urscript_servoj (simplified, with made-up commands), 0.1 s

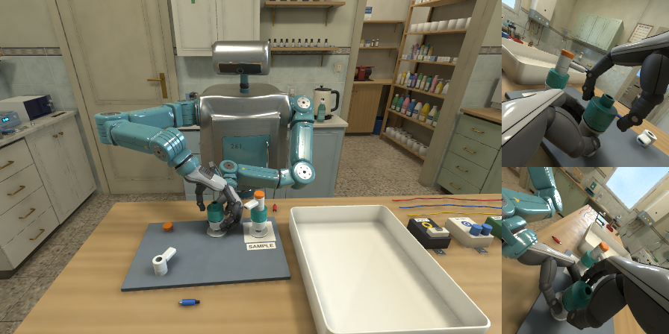R joints 106 46 -92 97 110 -58 -28, 526 -136 96, -1 -1 -100, 27 96 -1, 55, tips 15 12 124, 24 82 125, 6 82 125. L joints 57 -5 -83 96 -27 -95 155, 523 -132 43, 70 -61 -37, -65 -76 0, 33, tips 15 -22 124, 21 -70 125, 3 -70 125. Torso joints 231. Camera 1135 -111 518, -89 12 -44, 13 99 0
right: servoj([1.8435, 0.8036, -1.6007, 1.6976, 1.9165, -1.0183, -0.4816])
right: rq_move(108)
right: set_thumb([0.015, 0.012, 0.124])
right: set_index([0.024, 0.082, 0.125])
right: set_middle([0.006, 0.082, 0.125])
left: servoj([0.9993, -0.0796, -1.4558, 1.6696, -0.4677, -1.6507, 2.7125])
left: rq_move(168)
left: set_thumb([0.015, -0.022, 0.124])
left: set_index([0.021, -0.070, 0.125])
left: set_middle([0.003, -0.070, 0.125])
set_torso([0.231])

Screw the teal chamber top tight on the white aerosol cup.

right: servoj([1.7711, 0.6737, -1.4998, 1.4459, 2.1070, -1.3072, -1.0303])
right: rq_move(115)
right: set_thumb([0.015, 0.014, 0.124])
right: set_index([0.024, 0.080, 0.125])
right: set_middle([0.006, 0.080, 0.125])
left: servoj([0.9997, -0.0795, -1.4576, 1.6667, -0.4681, -1.6492, 2.7127])
left: rq_move(206)
left: set_thumb([0.014, -0.048, 0.116])
left: set_index([0.020, -0.053, 0.120])
left: set_middle([0.004, -0.060, 0.122])
